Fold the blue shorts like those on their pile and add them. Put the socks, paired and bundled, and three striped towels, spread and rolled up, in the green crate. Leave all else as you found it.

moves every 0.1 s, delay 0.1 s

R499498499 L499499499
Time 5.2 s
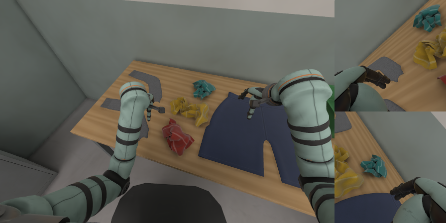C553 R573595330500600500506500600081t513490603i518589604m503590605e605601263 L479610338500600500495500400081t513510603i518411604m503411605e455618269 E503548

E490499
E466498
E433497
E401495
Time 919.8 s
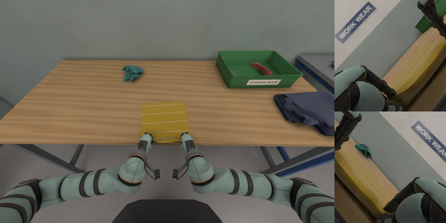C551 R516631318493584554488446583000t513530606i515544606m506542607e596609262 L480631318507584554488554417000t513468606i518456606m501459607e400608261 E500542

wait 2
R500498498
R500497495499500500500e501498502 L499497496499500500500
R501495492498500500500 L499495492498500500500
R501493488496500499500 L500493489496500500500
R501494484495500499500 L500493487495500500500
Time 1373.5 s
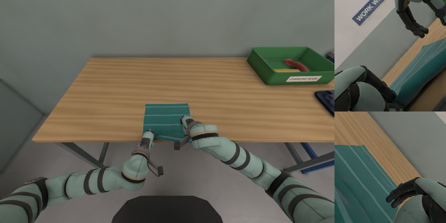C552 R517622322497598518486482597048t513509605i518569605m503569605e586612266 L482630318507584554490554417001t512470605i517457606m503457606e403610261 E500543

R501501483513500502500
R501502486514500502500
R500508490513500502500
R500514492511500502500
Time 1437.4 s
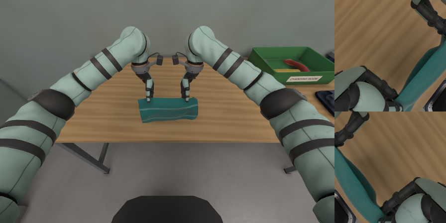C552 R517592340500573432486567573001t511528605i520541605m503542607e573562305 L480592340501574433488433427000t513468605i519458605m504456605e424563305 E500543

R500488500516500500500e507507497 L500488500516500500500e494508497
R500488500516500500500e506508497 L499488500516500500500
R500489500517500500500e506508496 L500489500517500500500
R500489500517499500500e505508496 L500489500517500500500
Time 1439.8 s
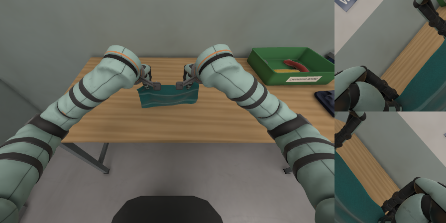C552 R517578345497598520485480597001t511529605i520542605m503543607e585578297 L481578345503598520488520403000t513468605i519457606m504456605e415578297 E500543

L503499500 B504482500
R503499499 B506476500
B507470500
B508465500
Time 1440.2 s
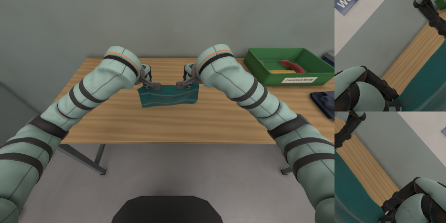C552 R517578346497598520485480597001t511529605i520542605m503543607e583578297 L481578345503598521488521403000t513468605i519457606m504456605e413578297 E500543

B509461500
B510457500
B511453500
B512448500
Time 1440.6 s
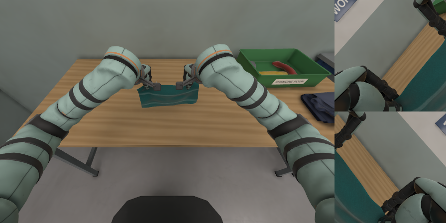C552 R517578345497598520485480597001t511529605i520542605m503543607e585578297 L480578345503598521488521403000t513468605i519457606m504456605e414578297 E500543

B513444500
B514441500
B515439500
B515436501
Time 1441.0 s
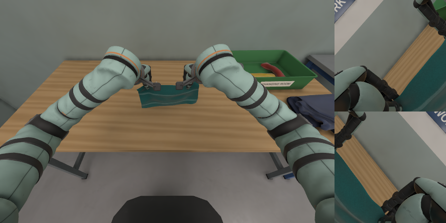C552 R517578345497598520485480597001t511529605i520542605m503543607e581578296 L480578345503598521488521403000t513468605i519457606m504456605e411578296 E500543

B515433501
B516432500
B517431500
B517430500
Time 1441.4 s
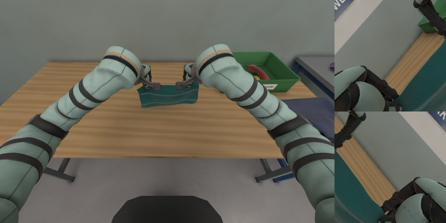C552 R517578345497598520485480597001t511529605i520542605m503543607e580578296 L480578345503598521488521403000t513468605i519457606m504456605e410578296 E500543

B516429500
B516429500
R500498498501500500500 B517429500
B516430500
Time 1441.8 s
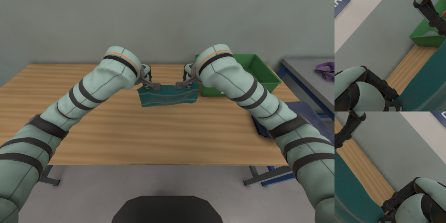C552 R517578345497598520485480597001t511529605i520542605m503543607e580578296 L480578345503598521488521403000t513468605i519457606m504456605e410578296 E500543

B516432500
R499498498 B516433500
B515435500
B514438501
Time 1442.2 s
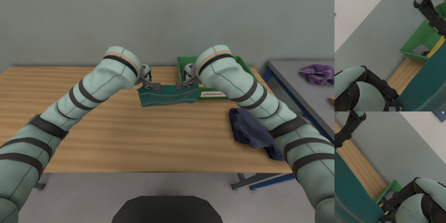C552 R517578345497598520485479597001t511529605i520542605m503543607e580578296 L480578345503598521488521403000t513468605i519457606m504456605e410578296 E500543

B514441501
B513444500
B512448500
B512452500
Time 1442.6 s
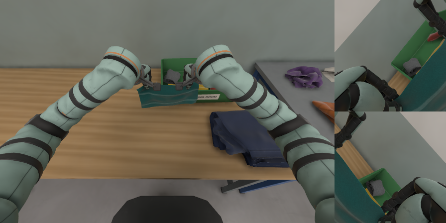C552 R517578345497598521485479597001t511529605i520542605m503543607e581578296 L480578345503598521488521403000t513468605i519457606m504456605e410578296 E500543

B511456500
B509460500
B508465500
B507470500
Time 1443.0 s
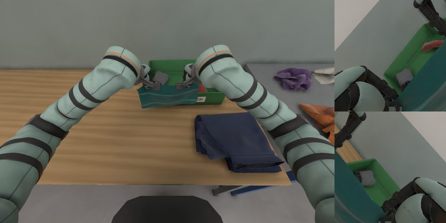C552 R517578345497598520485479597001t511529605i520542605m503543607e581578296 L480578345503598521488521403000t513468605i519457606m504456605e411578296 E500543

B506475500
B504480500
B503486500
B502491500
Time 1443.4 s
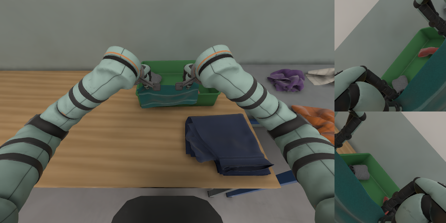C552 R517578345497598520485479597001t511529605i520542605m503543607e582578297 L480578345503598521488521403000t513468605i519457606m504456605e412578297 E500543

hold
hold
hold
hold
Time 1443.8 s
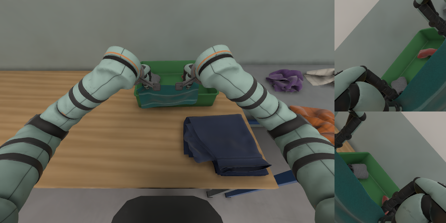C552 R517578345497598521485479597001t511529605i520542605m503543607e584578297 L480578345503598521488521403000t513468605i519457606m504456605e414578297 E500543

hold
hold
hold
hold
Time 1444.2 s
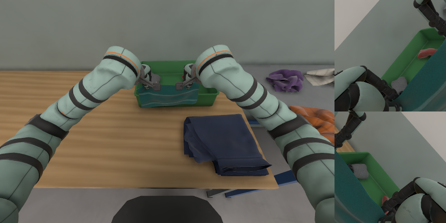C552 R517578345497598521485479597001t511529605i520542605m503543607e584578297 L480578345503598521488521403000t513468605i519457606m504456605e414578297 E500543

hold
hold
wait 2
R499498505 L499498505
R497497512 L497497512
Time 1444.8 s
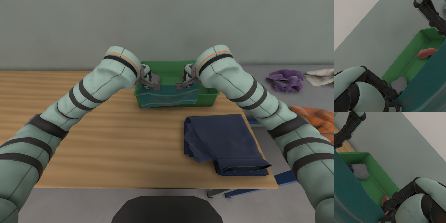C552 R517578345497598521485479597001t511529605i520542605m503543607e584578297 L480578345503598521488521403000t513468605i519457606m504456605e414578297 E500543

R496496519 L496497519
R495496524 L496497525
R496497526 L496497526
R497498526 L497497526
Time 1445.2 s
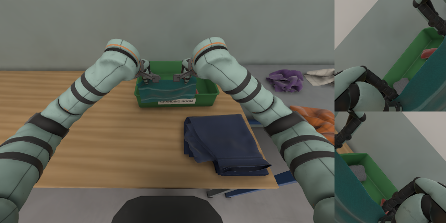C552 R515577354497598520485480597001t511529605i520542605m503543607e581576299 L479578354503598520488521403000t513468605i519457606m504456605e415577298 E500543

R498497526 L498497526
R498498526501501500500 L498497526500501500500
R499498526 L499498527
R500500526500500500500 L499500527500500500500
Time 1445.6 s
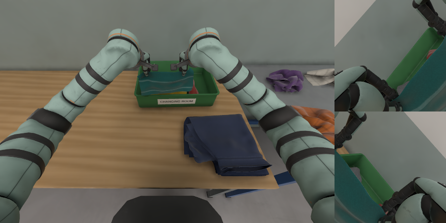C552 R514577364497598520485480597001t511529605i520542605m503543607e576573301 L478577364503598520488520403000t513468605i519457606m504456605e417574300 E500543

R500501527 L500501526500500500500
R500502526499500500500 L500502526500500500500
R500504525499500500500 L500504525499500500500
R500509522498500500500 L500509522498500500500
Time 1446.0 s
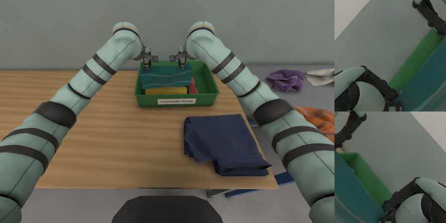C552 R514579378498598518486482597001t511529605i520542605m503543607e571569304 L478579378503598518487518403000t513468605i519457606m504456605e422571302 E500543

R500516515497500499500 L500516515497500500500
R500522508497500499500 L500522508497500501500
R500525503496500500500 L500525504496500501500
R500526501496500500500 L501526501496500500500
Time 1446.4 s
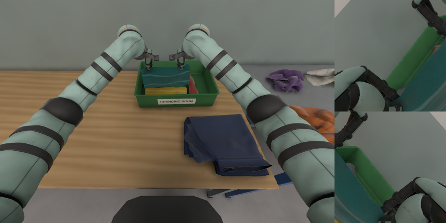C552 R514586386499599513486487598001t511529605i520542605m503543607e566568304 L477586385502599513487513402000t513468605i519457606m504456605e427570303 E500543

R500526499495500499500 L500526499495500500500
R500525498495500499500 L500525498494500501500
R500519498496500499500 L500519497495500501500
R501512497497500499500 L500512497
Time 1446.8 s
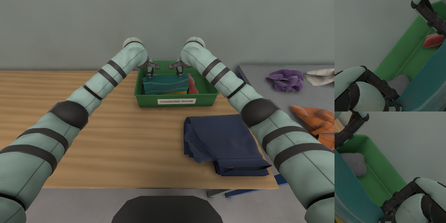C552 R514598386499600505486495599001t511529605i520542605m503543607e564572304 L478598386501600505487505401000t513468605i519457606m504456605e430573303 E500543

R500505497498500500500 L500505497499500500500
hold
hold
hold
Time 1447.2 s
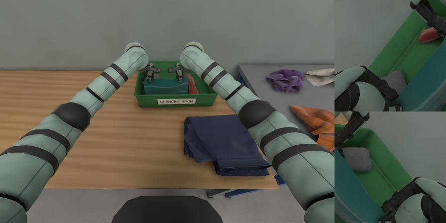C552 R514602385500600502485498599001t511529605i520542605m503543607e563572304 L478602385501600502487502401000t513468605i519457606m504456605e430574303 E500543

hold
hold
hold
hold
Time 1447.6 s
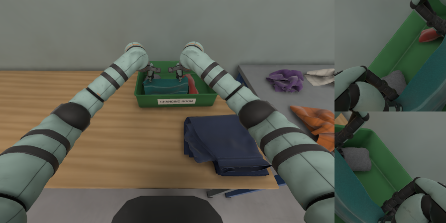C552 R514602385500600502485498599001t511529605i520542605m503543607e563572304 L478602385501600502487502401000t513468605i519457606m504456605e430574303 E500543

hold
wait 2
R501500498499500500500 L501501499499500500500
R501503499498500500500 L501503499498500501500
R501506499497500500500 L501505499497500501500
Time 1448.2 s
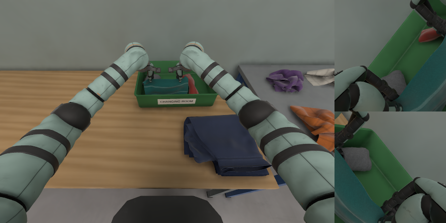C552 R514603385500600501486499599001t511529605i520542605m503543607e563572304 L478603385501600501487501401000t513468605i519457606m504456605e431574303 E500543

R502508498497500499500 L501507499496500501500
R502508498496500499500 L501508498496500501500
R501508498495500500500 L501509497496500501500
R500508496495500500500 L500509496495500500500
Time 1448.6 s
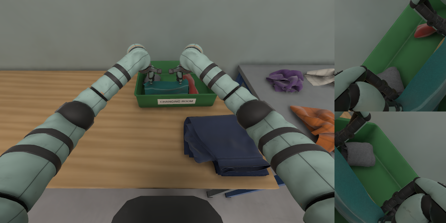C552 R515607385501600496486504599001t511529605i520542605m503543607e561572304 L478606385499600495487495401000t513468605i519457606m504456605e433573303 E500543

R500508495495500499500 L500507495495500500500
R500507494495500499500 L500506494495500501500
R500506493495500499500 L500507493495500501500
R500506492495500499500 L500506492495500501500
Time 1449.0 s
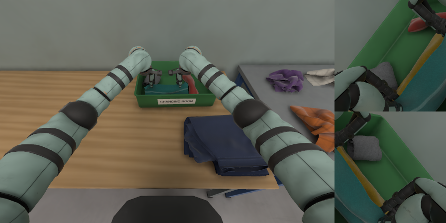C552 R515611384501599488486512598001t511529605i520542605m503542607e558572304 L478611383498599488487488402000t513468605i519458606m504456605e436573303 E500543

R500506491495500499500 L500506492494500501500
R501506491494500499500 L500506492494500501500
R501506492494500499500 L500505492495500501500
R500505492495499499500 L500505491495500501500
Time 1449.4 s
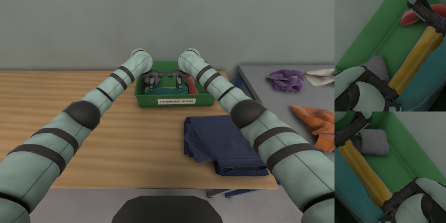C552 R515614381503598479486521597001t511529605i520542605m503542607e556572304 L478615381497598479487479403000t513468605i519458606m504456605e438573303 E500543

R500505491495500499500 L500505491495500500500
R500504492496500499500 L500504493496500500500
R500502495497500500500 L500502495497500501500
hold
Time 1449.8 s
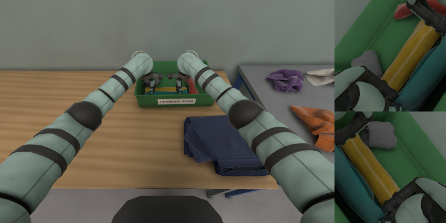C552 R515617378504596472486528595001t511529605i520541605m503542607e555573304 L478617378496596472487472405000t513468605i519458606m504456605e439574303 E500543

hold
hold
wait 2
R501497497 L500498497
hold
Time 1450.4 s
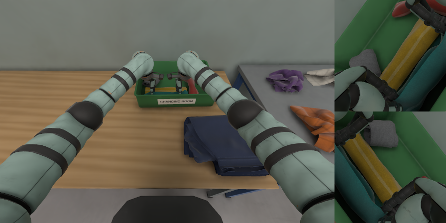C552 R515618377504596471486529595001t511529605i520541605m503542607e554572304 L478618377496596471487471405000t513468605i519458606m504456605e440574303 E500543

R501498498
hold
hold
R500500497 L499500497
R500502496 L499501496500500499500
